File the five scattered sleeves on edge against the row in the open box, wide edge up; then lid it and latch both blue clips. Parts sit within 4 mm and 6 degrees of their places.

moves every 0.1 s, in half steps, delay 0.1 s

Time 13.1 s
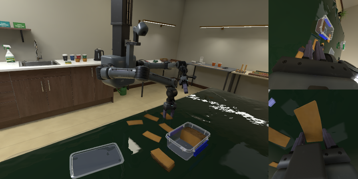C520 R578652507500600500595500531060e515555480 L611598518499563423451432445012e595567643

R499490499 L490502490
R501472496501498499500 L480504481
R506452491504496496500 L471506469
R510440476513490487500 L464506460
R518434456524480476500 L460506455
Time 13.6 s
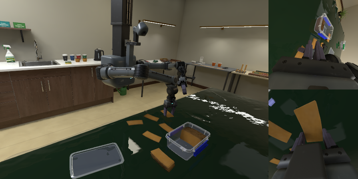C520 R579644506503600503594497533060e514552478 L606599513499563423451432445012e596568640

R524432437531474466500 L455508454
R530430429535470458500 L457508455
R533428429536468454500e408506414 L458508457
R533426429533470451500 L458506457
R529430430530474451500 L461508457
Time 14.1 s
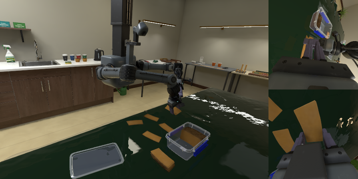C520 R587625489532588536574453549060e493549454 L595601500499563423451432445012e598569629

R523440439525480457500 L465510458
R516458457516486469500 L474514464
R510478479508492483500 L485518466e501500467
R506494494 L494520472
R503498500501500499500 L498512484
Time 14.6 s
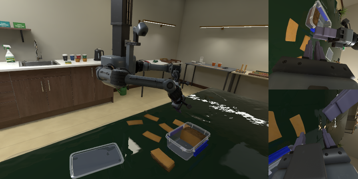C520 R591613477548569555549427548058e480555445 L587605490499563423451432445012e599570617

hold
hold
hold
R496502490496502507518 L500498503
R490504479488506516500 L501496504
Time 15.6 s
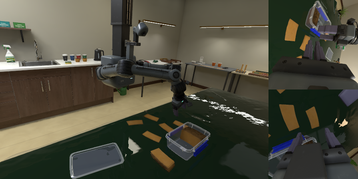C520 R584615464526592529574461555076e489543453 L588603492499563422451432445012e599570618

R465502441460520542500 L502490516
R472500457469514532500 L500490511
R483500472479510519500 L500492506
R491500483487504510500 L500496503
L500500500
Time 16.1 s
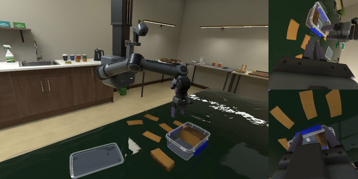C520 R577615452501600501587499549076e503536471 L588601495499563423451432445012e599568621

hold
hold
B500500501
B500500511
B500500528
B500500545
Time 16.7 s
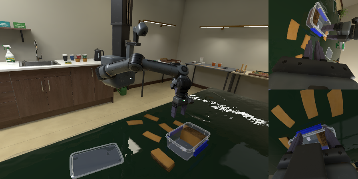C520 R578615453500600500587500550076e506536473 L588601496499563422452432445012e599568623

B500500555
B500500555
B500500547
B500500531
B500500513
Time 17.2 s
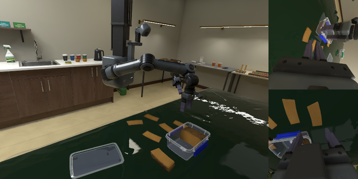C520 R599615476500600500576500565076e524536481 L601601520514563424463432437012e587568646

hold
hold
hold
hold
hold
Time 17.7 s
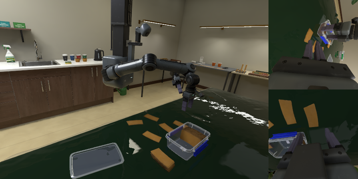C520 R601615478500600500574500567076e526536482 L602601522516563424465432436012e586568649

hold
R500502500
R500510500
R501524499
R501544496
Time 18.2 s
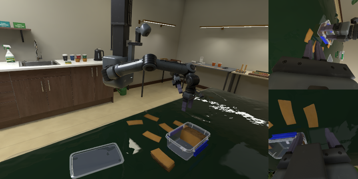C520 R601617478500600500574500567076e526536482 L602601523516563424465432436012e586568649

R503560494
R500570494
R503574494
R503574494500502500500
R503572494
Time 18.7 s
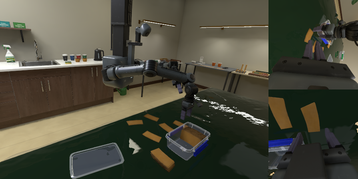C520 R602635477500600500574500567076e528545479 L602601523516563424465432436012e586568649

R501566496
R501560499e506544494
R501544499
R500530497
R500516500
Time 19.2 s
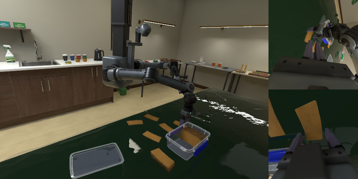C520 R602650476500600500575500566076e530557479 L602601523516563424465432436012e586568649

R500508500
hold
hold
R500502500
R500504500
hold
hold
R500504500500500500483
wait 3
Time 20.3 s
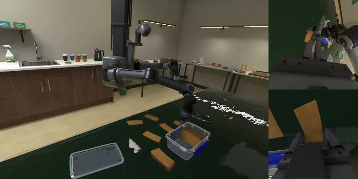C520 R602652476500600500575500566076e530558479 L602601523516563424465432436012e586568649

hold
R500504500
hold
hold
R500498500 L500502497
R500488500 L500504494
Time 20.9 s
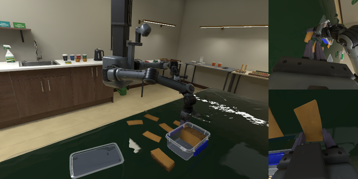C520 R602652476500600500575500566060e530558479 L602601523516563424465432436012e586568649

R500470503501500499500 L501508490
R503452508506498497500 L503510486
R506442523515494490500 L503512486
R512436542528488483500 L503510489
R515432559539484477500 L501510490
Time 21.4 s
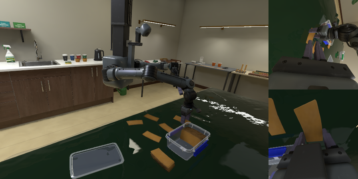C520 R603641480505600508572490568060e528553475 L603603520516563424464432436012e586569646

R518428570546482470500 L501510490
R518428573548480465500 L501510490
R520426575546480464500 L503508489
R518430568542484465500 L503508489
R517438558538488470500 L503508491
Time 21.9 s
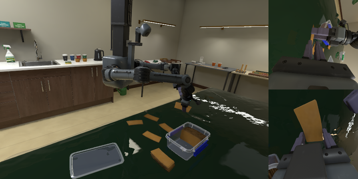C520 R608621499528583549550444566060e514552456 L603606517516563424465432436012e587571643

R511456541528490477500 L501508490
R505476521515494487500 L501508490
R503490508 L501508490
L503508491
R500500500501500499500 L501506493
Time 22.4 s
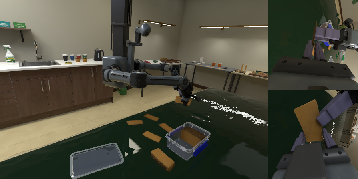C520 R610613506535569564538427558060e509557450 L604608514516563424465432436012e587572641

L501504496
R500502500 L500502497
hold
hold
hold
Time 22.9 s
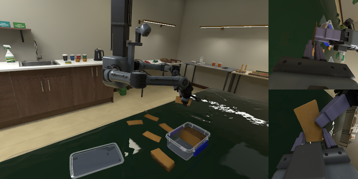C520 R610613506535568564537427557060e509558450 L604609513516563424465432436012e587572640

hold
B500500496
B500500485
B500500471
B500500456
B500500444
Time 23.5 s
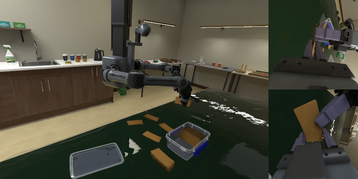C520 R607613500538568563540427555060e503558448 L601609508512563424462432438012e590572635

B500500436
B500500431
B500500430
B500500433
B500500440
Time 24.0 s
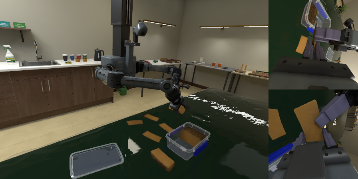C520 R585613469552568551552427544060e472558444 L581609477493563423448432449012e601572604

B500500450
B500500463
B500500478
hold
hold
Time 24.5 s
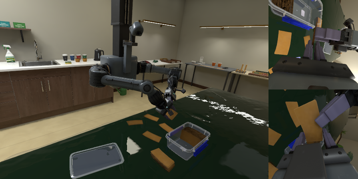C520 R565613451560568542559427535060e450558445 L563609460480563425440432458012e604572581

L501500501500500500488 B500500500
hold
hold
hold
hold
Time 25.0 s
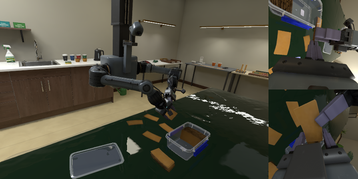C520 R565613451560568542559427535061e450558445 L563609460480563425440432458002e604572581

hold
hold
R500500500500500500516
R500500500
hold
hold
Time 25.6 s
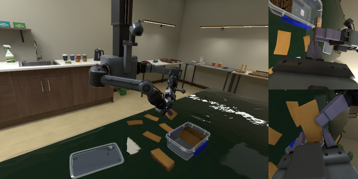C520 R565613451560568542559427535061e449558445 L563609460480563425440432458001e604572580

hold
R496496496
R490488493
R474486495494496500500 L504500493503500497500
R459490502486488503500 L508502486504498493500
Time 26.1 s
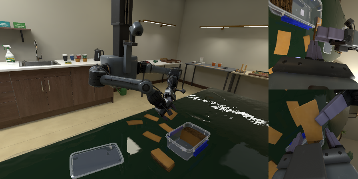C520 R564612450560568542559427535076e448557445 L563609460480563425440432458001e604572580

R442508519472476506500 L518504473508496486500
R429528542458464509500 L529508459512496479500
R422544555449454512500 L536508448517496474500
R419548561448448516500 L537508444518494473500
R418550562451446519500 L539508443519494474500
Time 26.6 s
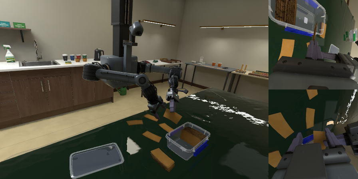C520 R548616458546583532548446569076e441548445 L569610451492572431432446451001e599566568

R416550564455442521500e520452519 L540508444519496474500
R418548565459440525500e533452524 L539506446521496473500
R418546562464440529500e547458526 L537506447521496473500
R427544555472446526500e551472525 L536506448519496474500
R440542545479456522500e548482522 L535506453519496477500
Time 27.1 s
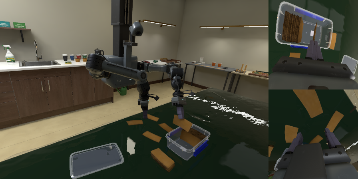C520 R525629475514598510506489599076e447536451 L580612436514583446424474440001e582556545

R457536530485468516500 L529506461517496483500
R478524517493482510500 L519504471511498486500
R493514507499494504500 L511498483506498491500e429500467
hold
hold
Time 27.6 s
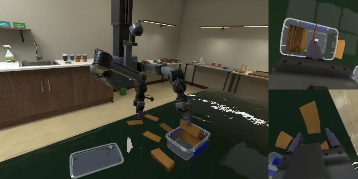C520 R515638482500600500481500598076e455534454 L586613427527587458423493436001e556554528

R501500501
hold
hold
hold
R500506500 L501510501
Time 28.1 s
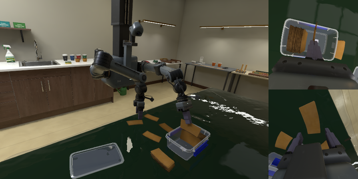C520 R515638482500600500481500598076e455534454 L586613426528586458423493436001e555554528

R500512500 L506522503
R500524500 L509538506
R500532500499500501500 L510550507
R501536499 L511558508501502499500
R501538499 L513562510
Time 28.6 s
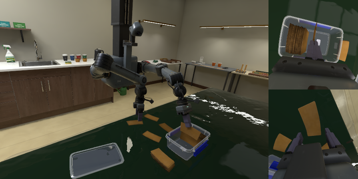C520 R515643482500600500481500598076e457537453 L588621427528586458423494436001e559558529

R500534500 L510556507
R499526501 L509548506
R500518500 L506536503
R500512500 L503524503
R501508499 L501514501
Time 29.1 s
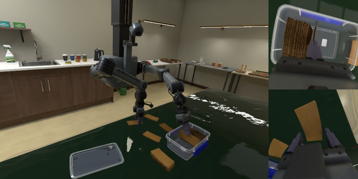C520 R515651482500600500481500598076e460542453 L590635429528587458423494437001e563564531

R501504499 L501508501
hold
hold
hold
R500502500500500500482 L500500500500500500511
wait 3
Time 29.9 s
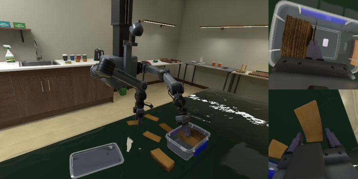C520 R515652482500600500481500598076e460543452 L591637429528587458423494437001e564566531

hold
hold
hold
hold
R499498501 L500498500
R499488501 L500492500
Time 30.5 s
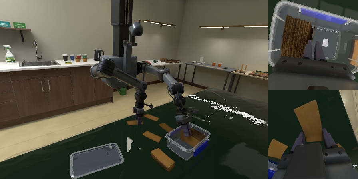C520 R515652482500600500481500598060e460543452 L591637429528586458423494437012e564566531

R504472499501502499500 L500482500
R513456493503508494500e482472502 L500470500
R531446480510522490500 L500456500
R557444464518538481500 L499442501499500501500
R574446452526550476500 L490440513494500506500
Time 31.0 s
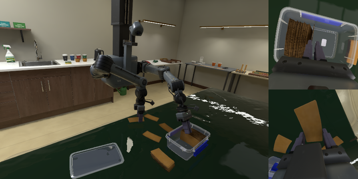C520 R519643480504600503489497599060e456538452 L591630430528586458423494437012e564562531

R581448448532556475500 L478442531489502511500e583478558
R584450451534556477500 L470448549485502519500e602498579
R581452453535552478500 L460456564479504527500e611530599
R577454452538548481500 L450462574475506532500e605558604
R581452448544550484500 L445462586472506534500
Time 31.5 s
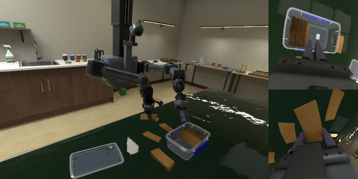C520 R538630468529593521530470591060e445545447 L585616437518584449423480439012e585559548

R590444445551552485500 L438458593472506540500
R585446446549548486500 L438460590474506541500
R571456455544540489500 L443468579477508539500
R546470470532526492500 L456486549483508529500
R521486484515512496500 L469504515490504516500
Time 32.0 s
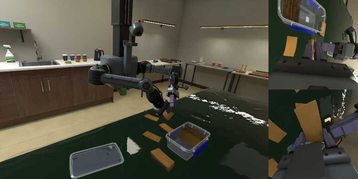C520 R562615453556572540558431543060e449556445 L568605462487568428435439454012e604574579

R508494494504504499500 L480516486496502507500
L488522475
L494520477
R500500500 L496514487
L497506494
